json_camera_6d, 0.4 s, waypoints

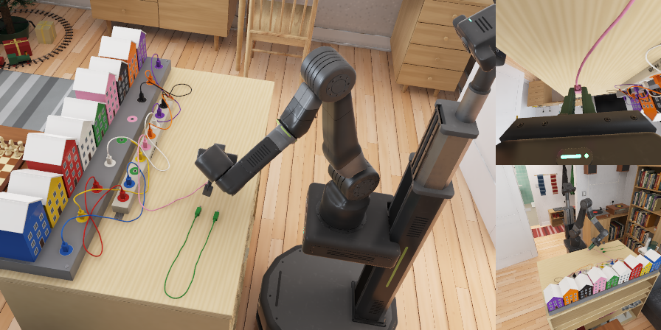R -84 -21 1465, 2 -7 100, -98 -18 1, 12. Base. Camera 1962, 7 -71 -70
{"arm": {"position": [-0.084, -0.021, 1.465], "rotation": [-0.176, 0.982, 0.070, -0.984, -0.177, 0.012], "gripper": 0.012}, "base": [0.000, 0.000, 0.000]}

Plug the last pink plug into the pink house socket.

{"arm": {"position": [-0.107, -0.130, 1.423], "rotation": [-0.540, 0.838, -0.080, -0.818, -0.545, -0.183], "gripper": 0.000}, "base": [0.000, 0.000, 0.000]}
